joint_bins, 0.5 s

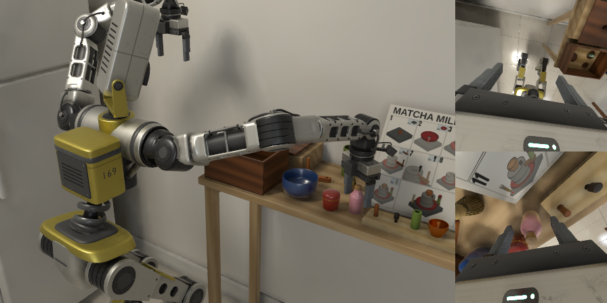R joints -23 114 3 69 119 -79 9, 383 -596 49, 0 0 -100, -45 -89 0, 76. L joints 152 17 -111 69 -35 111 -128, 367 91 358, 0 0 -100, 0 -100 0, 110. Torso joints 243. Base. Camera -777 -1082 733, 70 58 -41, 63 -77 -1

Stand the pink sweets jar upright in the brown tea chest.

128 128 128 128 128 128 128 59 128 128 128 128 128 128 128 255 128 128 128 128
